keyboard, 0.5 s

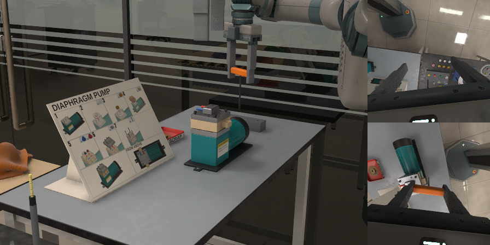R 179 341 1586, 0 100 0, 57 0 -82, 79. L 46 108 903, 0 100 0, -25 0 -97, 128. Base. Camera 640, 0 30 96, 100 0 0

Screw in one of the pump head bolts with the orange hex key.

R> w1 q3 x10
